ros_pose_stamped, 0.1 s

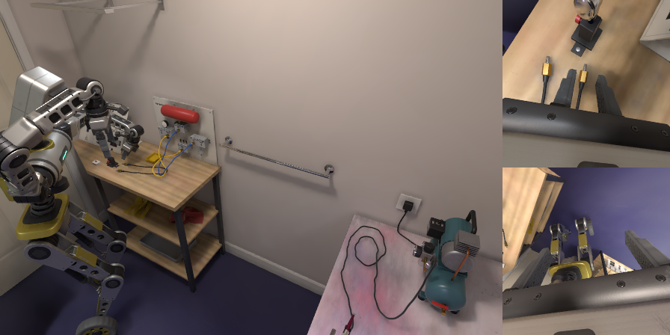R 342 -214 1258, 0 0 -100, 0 -100 0, 110. L 264 407 850, -50 25 -83, 46 89 0, 31. Base. Camera 580 -1217 1784, 22 79 -57, 96 -28 -1
right_pose: {position: {x: 0.3423, y: -0.2141, z: 1.2575}, orientation: {x: -1.000, y: 0.001, z: 0.000, w: 0.000}}
right_gripper: {position: 0.1100}
left_pose: {position: {x: 0.2640, y: 0.4074, z: 0.8504}, orientation: {x: -0.225, y: -0.930, z: -0.068, w: 0.283}}
left_gripper: {position: 0.0306}
base: {forward: 0.0000, left: 0.0000, turn_left: 0.000}

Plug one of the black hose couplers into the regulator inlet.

left_pose: {position: {x: 0.2620, y: 0.4079, z: 0.8344}, orientation: {x: -0.224, y: -0.930, z: -0.068, w: 0.283}}
